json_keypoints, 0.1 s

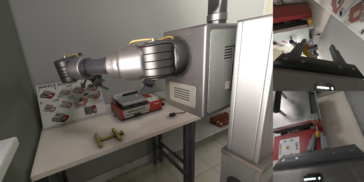R 711 -58 100, 4 72 -70, 100 -6 0, 14. L 716 235 225, 31 -72 -62, 87 -6 50, 80. Base. Camera -311 540 452, 85 -45 -27, -49 -87 -9
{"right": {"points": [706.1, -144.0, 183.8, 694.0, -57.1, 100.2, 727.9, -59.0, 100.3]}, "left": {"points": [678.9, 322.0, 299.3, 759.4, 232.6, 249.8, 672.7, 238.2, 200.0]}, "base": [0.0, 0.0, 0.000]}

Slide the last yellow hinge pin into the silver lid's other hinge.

{"right": {"points": [706.4, -135.7, 183.7, 701.1, -49.2, 100.0, 721.1, -50.3, 100.0]}, "left": {"points": [679.1, 322.3, 299.0, 759.6, 233.0, 249.6, 672.9, 238.5, 199.7]}}
